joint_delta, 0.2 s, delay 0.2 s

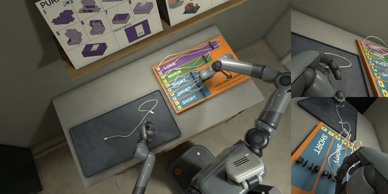R joints 87 93 -109 101 143 -43 -73, 510 -360 77, 0 0 -100, 40 92 0, 0, tips 17 37 108, 24 51 110, 6 45 64, -14 43 56. L joints 23 74 -56 127 43 -16 95, 485 78 83, -12 -84 -53, -98 2 19, 10, tips 17 -28 107, 26 -64 109, 6 -44 75, -13 -40 67. Torso joints 649. Base. Camera 286 218 1508, 25 -14 -96, -63 -77 -5

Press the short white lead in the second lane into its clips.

R478474493439543489438500t501509496i499491495m500500500r500499501 L499501501501499501500501t500500500i500500500m500500499r500500500 B500500500
